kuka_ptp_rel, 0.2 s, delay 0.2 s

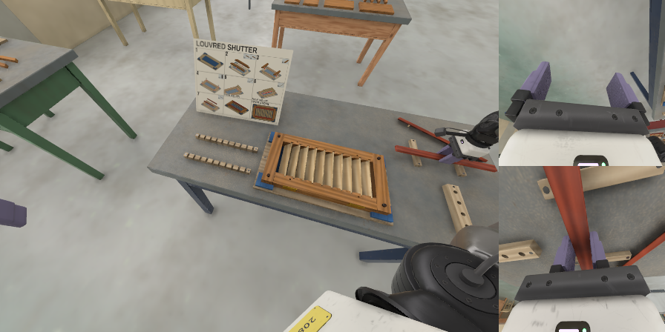R joints 61 105 -103 51 -56 64 -103, 95 -883 39, 0 0 -100, 65 -76 0, 27. L joints 117 56 -103 102 107 -97 45, 501 323 290, 0 0 -100, 0 -100 0, 94. Torso joints 308. Base. Head -33 60. Camera 216 -37 588, 42 -27 -87, -55 -84 0

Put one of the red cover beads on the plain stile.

R: PTP_REL {A1 -3.07, A2 2.33, A3 5.33, A4 10.71, A5 -4.12, A6 -1.04, A7 9.67}
R: GRIP(16.9)
L: PTP_REL {A1 -0.01, A2 0.02, A3 0.00, A4 0.08, A5 0.01, A6 0.02, A7 0.06}
